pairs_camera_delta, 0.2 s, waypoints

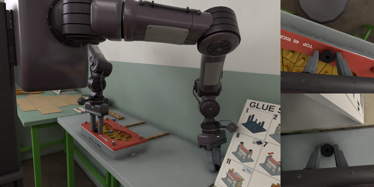R 270 259 724, 11 99 -1, -79 8 -60, 29. L -199 162 923, -3 98 18, -78 -14 61, 38. Base. Camera 399, 3 -98 -19

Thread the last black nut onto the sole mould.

R: position x=+0 y=+0 z=+0 rotation rx=+0.0 ry=+0.2 rz=+0.0 grip=-29 | L: position x=+0 y=+0 z=+0 | base forward=+0 left=+0 turn_left=+0.0
